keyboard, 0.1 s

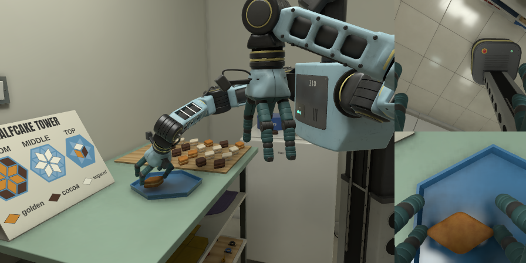R -170 367 1036, -35 81 47, 80 -1 60, 69, tips 19 -43 131, 19 43 131, -19 43 131, -19 -43 131. L 120 148 564, 0 100 0, -12 0 99, 112, tips 19 66 131, 19 -66 131, -19 -66 131, -19 66 131. Base. Camera 419, -1 21 98, 100 4 0

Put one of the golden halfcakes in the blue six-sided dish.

R> f2 z11 thumb 0 -3 0 index 0 3 0 middle 0 4 1 ring 0 -3 0
